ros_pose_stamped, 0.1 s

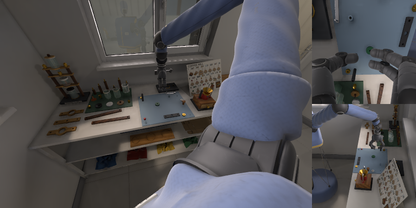R 651 -567 156, -2 1 -100, -86 51 2, 24, tips 0 -24 159, 15 23 160, -15 22 160. Base. Camera 119 -62 628, 57 -48 -66, -65 -76 0
pose: {position: {x: 0.6508, y: -0.5671, z: 0.1561}, orientation: {x: 0.493, y: -0.870, z: -0.009, w: 0.008}}
gripper: {position: 0.0239}
thumb: {thumb_x: 0.0000, thumb_y: -0.0240, thumb_z: 0.1589}
index: {index_x: 0.0152, index_y: 0.0227, index_z: 0.1604}
middle: {middle_x: -0.0152, middle_y: 0.0221, middle_z: 0.1600}
base: {forward: 0.0000, left: 0.0000, turn_left: 0.000}

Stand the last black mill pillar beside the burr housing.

pose: {position: {x: 0.6875, y: -0.5321, z: 0.1451}, orientation: {x: 0.493, y: -0.870, z: -0.008, w: 0.003}}
thumb: {thumb_x: 0.0000, thumb_y: -0.0242, thumb_z: 0.1591}
middle: {middle_x: -0.0152, middle_y: 0.0223, middle_z: 0.1607}
